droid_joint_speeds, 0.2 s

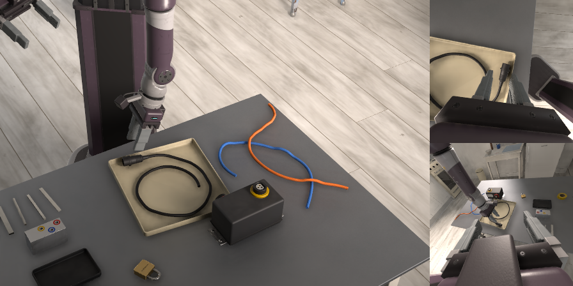R joints 18 19 42 126 -76 -65 -3, 360 -80 392, 44 78 -44, 86 -51 -6, 94. L joints 5 51 58 70 115 19 0, 396 152 96, 16 -28 -95, -87 -49 -1, 37. Torso joints 851. Camera 1807 418 1352, -75 -3 -66, -8 100 4

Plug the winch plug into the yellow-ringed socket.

[-0.01, 0.00, 0.00, 0.00, 0.00, 0.00, 0.00, 0.00, 0.37, 0.23, -0.09, -0.02, -0.39, 0.44, -0.08, 0.64, 0.000]
